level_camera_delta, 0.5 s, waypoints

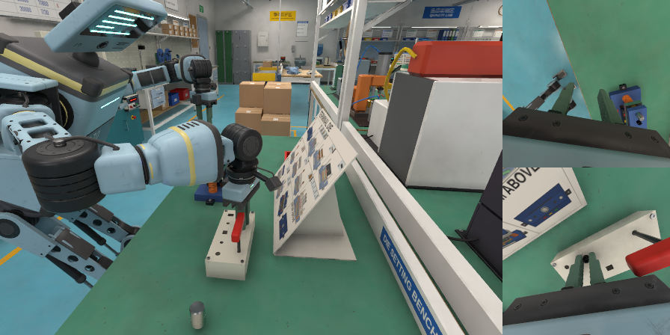R -19 391 529, 1 100 0, -38 1 -93, 12. L -195 283 1084, 0 100 -1, 80 -1 -60, 45. Base. Camera 449, 0 42 91, 100 0 0

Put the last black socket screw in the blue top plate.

R497456506501493500488 L500500500
